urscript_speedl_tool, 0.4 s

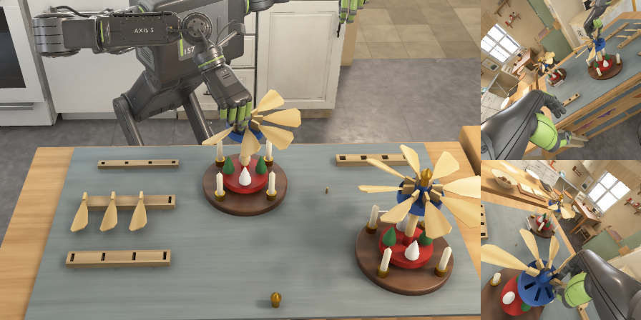R -6 786 1013, 2 100 -4, 65 -4 -76, 3, tips 15 34 123, 16 58 125, 6 45 62, -11 43 56, -22 42 50. L 267 698 1360, 0 100 0, -7 0 100, 32, tips 15 -23 124, 24 -71 125, 6 -70 126, -10 -40 66, -21 -39 60. Base. Camera 1008, 0 66 75, 100 0 0

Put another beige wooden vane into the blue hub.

speedl(in_tool([-0.002, 0.000, -0.050, 0.00, 0.00, 0.00]), a=5) # right
rq_move(243) # right
set_thumb([0.000, -0.001, 0.003]) # right
set_index([-0.001, 0.007, -0.001]) # right
set_middle([0.000, -0.002, 0.022]) # right
set_ring([0.001, -0.008, 0.016]) # right
set_little([0.001, -0.008, 0.019]) # right
speedl(in_tool([0.001, -0.001, 0.000, 0.00, 0.00, 0.00]), a=5) # left
rq_move(169) # left
set_thumb([0.000, 0.000, 0.000]) # left
set_index([0.000, 0.000, 0.000]) # left
set_middle([0.000, 0.000, 0.000]) # left
set_ring([0.000, 0.000, 0.000]) # left
set_little([0.000, 0.000, 0.000]) # left
set_base([0.000, 0.000, 0.000])
